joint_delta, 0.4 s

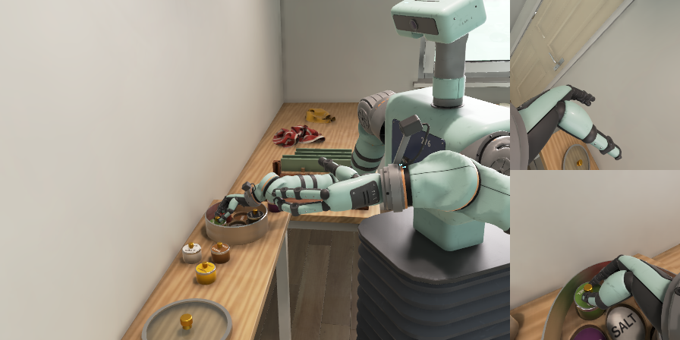R joints -9 30 8 109 10 -58 125, 442 -475 54, 77 16 -62, 20 -98 0, 6, tips 12 25 104, 13 49 106, 5 38 53. L joints 17 89 6 127 80 -32 137, 462 249 471, 40 -92 -1, -89 -39 23, 81, tips 13 10 103, 18 -89 104, 3 -89 105. Torso joints 333. Base. Camera 713 839 746, -27 -89 -37, -95 31 -6

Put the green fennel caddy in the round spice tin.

R500502505513513484498507t501495500i500507500m500500501 B500500500
